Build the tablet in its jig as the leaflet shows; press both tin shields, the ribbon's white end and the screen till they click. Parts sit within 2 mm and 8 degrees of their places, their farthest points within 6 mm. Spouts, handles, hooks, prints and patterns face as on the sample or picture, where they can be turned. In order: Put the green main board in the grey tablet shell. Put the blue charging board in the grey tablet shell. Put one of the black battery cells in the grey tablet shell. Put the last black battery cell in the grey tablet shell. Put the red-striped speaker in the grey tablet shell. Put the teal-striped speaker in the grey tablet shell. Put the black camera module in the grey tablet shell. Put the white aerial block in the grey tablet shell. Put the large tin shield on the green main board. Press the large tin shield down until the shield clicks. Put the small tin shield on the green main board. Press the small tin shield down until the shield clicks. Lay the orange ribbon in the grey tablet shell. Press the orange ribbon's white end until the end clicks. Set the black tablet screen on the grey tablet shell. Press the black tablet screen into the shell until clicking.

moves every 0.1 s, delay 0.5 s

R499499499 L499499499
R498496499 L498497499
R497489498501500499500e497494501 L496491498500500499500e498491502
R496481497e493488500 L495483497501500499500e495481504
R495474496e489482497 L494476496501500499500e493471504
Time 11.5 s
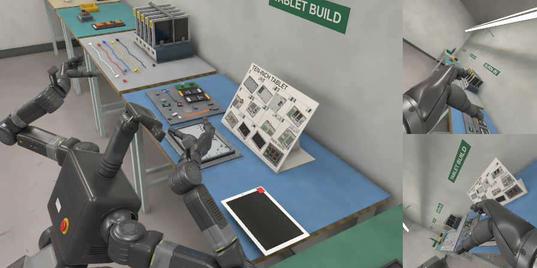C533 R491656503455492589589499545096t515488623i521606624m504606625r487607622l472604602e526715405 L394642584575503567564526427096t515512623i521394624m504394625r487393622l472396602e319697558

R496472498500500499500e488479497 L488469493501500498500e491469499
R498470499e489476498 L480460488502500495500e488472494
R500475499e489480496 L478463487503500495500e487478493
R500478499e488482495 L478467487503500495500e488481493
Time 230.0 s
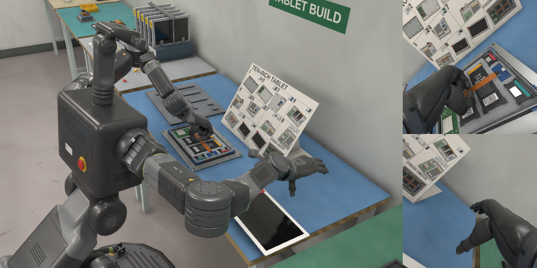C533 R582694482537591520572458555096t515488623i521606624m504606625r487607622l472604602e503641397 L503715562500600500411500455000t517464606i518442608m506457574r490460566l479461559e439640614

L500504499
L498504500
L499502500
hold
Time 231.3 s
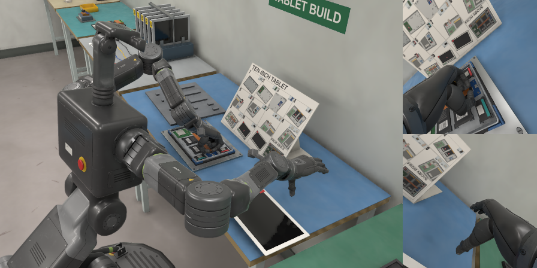C533 R582694482537591520572458555096t515488623i521606624m504606625r487607622l472604602e503641397 L510716549500600500411500455006t517468607i518438608m506457574r490460566l479461559e450642604

hold
hold
hold
R499496500 L499497500
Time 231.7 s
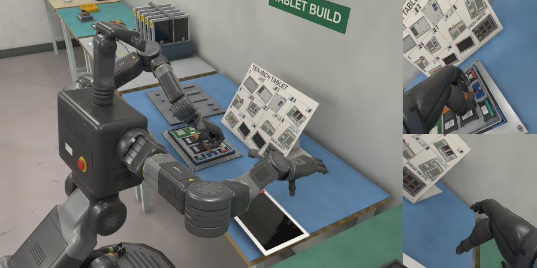C533 R582694482537591520572458555096t515488623i521606624m504606625r487607622l472604602e503641396 L510709549500600500411500455008t517469607i518437608m506457574r490460566l479461559e449638604

R498490500e499491500 L499491500e499508502
R498482499e499483499 L499482500500500499500e497512504
R498474500501500499500e499477498 L498475500e495511503
R498470500e499476498 L498471500e494506500
R498473500e500478498 L499474500e495501498
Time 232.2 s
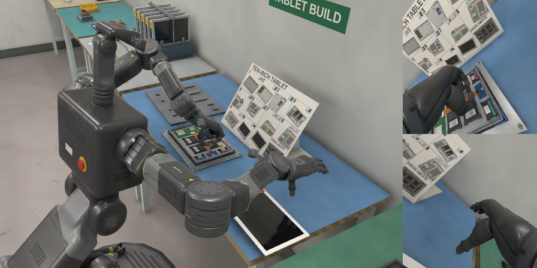C533 R582693482537591520572458555096t515488623i521606624m504606625r487607622l472604602e503641397 L510707549500600500411500455007t517469606i518437608m506457574r490460566l479461559e448637605

R499477500e501482498 L499478501e495497497
R499479500e501483498 L499479501e495495496
R499478501e501482498 L499478500e495494495
R499477501e502481499 L499478500e496494495
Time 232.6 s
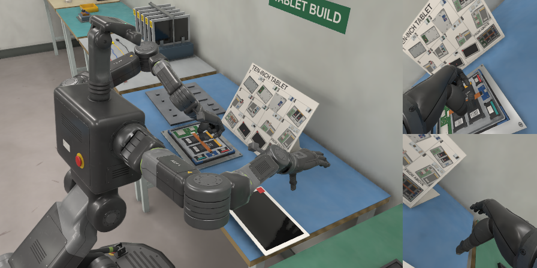C533 R582684482538590521572457555096t515488623i521606624m504606625r487607622l472604602e502632396 L510698549501600500411501455007t517469606i518437608m506457574r490460566l479461559e446641606

R500477501e501482499 L499478500e496494495
R499479500e501483499 L499480501e496495495
R499479501499500500500e501483499 L499480501e496496494
R499478501e501481499 L500478501e496499493
